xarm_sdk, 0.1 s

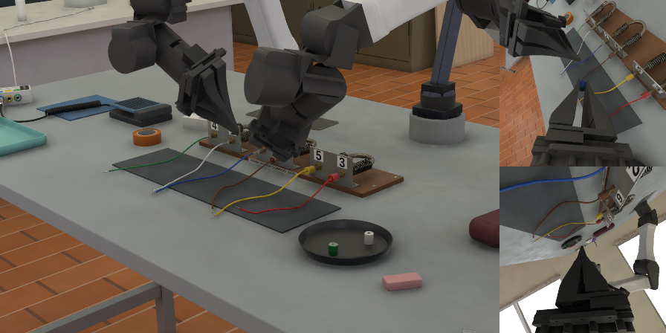R 407 -125 916, -13 82 -56, -93 9 35, 0. L 422 -36 955, -18 -80 -58, -61 55 -57, 11. Camera 1302 758 1293, -68 -65 -33, -68 73 -4
right.set_servo_cartesian([406.8, -125.2, 915.9, 148.3, 48.7, -120.6])
right.set_gripper_position(0)
left.set_servo_cartesian([421.9, -36.2, 955.3, -135.3, -35.7, -162.3])
left.set_gripper_position(124)

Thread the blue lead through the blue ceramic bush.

right.set_servo_cartesian([406.1, -123.2, 918.2, 148.8, 50.6, -118.9])
left.set_servo_cartesian([422.6, -42.5, 957.5, -133.8, -36.1, -163.0])
left.set_gripper_position(84)
